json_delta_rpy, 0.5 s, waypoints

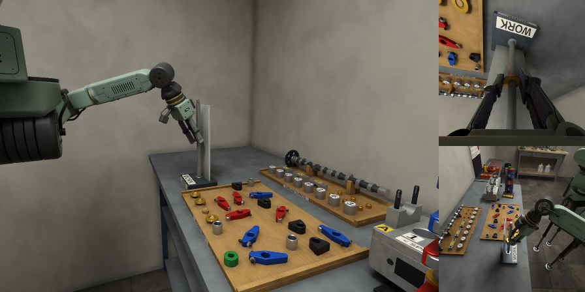R 713 36 181, 48 -10 -87, 20 98 0, 30. Base. Camera 138 -583 327, 73 65 -21, 66 -75 0

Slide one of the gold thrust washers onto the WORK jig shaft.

{"arm": {"position": {"x": -1.3, "y": -0.2, "z": -94.5}, "rotation": {"roll": 0.3, "pitch": 0.5, "yaw": 0.0}, "grip": 0.21}}
